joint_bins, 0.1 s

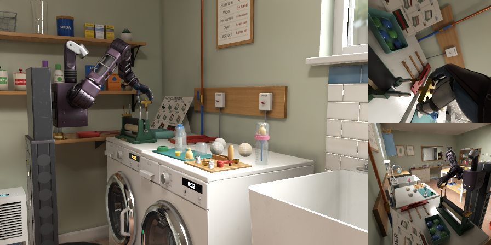R joints 144 3 -125 105 99 -74 78, 465 -2 1095, 0 -43 -90, 100 0 0, 57, tips 13 6 105, 17 75 106, 3 76 106, -11 71 103, -23 72 92. Torso joints 618. Base. Camera -333 -1822 1157, 50 86 -9, 86 -50 0

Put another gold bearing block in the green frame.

127 126 129 125 129 127 128 134 128 128 128 128 128 128 128 128 128 128 128 128 128 128 128 128 128 128 128
